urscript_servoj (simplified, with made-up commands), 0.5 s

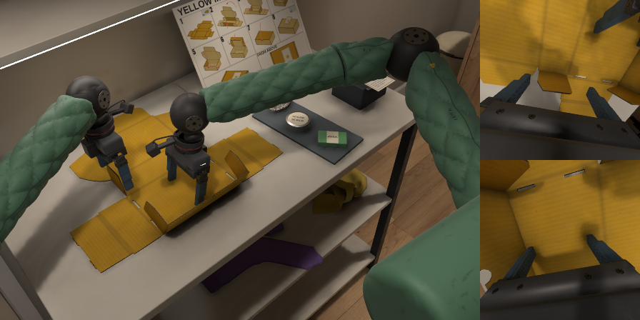R joints 105 29 -102 104 106 -71 -25, 728 37 16, -3 20 -98, 99 13 0, 100. L joints 97 38 -88 92 101 -98 -27, 822 166 66, -10 -2 -99, -99 -13 10, 110. Torso joints 440. Camera 1 328 841, 61 -38 -69, -55 -83 -3
right: servoj([1.8246, 0.5017, -1.7808, 1.8170, 1.8476, -1.2471, -0.4447])
right: rq_move(23)
left: servoj([1.6950, 0.6692, -1.5435, 1.6084, 1.7579, -1.7118, -0.4795])
left: rq_move(0)
set_torso([0.440])

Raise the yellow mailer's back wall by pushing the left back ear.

right: servoj([1.8111, 0.5003, -1.7907, 1.8198, 1.8294, -1.2292, -0.4442])
right: rq_move(24)
left: servoj([1.6836, 0.6773, -1.5438, 1.6313, 1.7500, -1.7038, -0.4661])
set_torso([0.439])
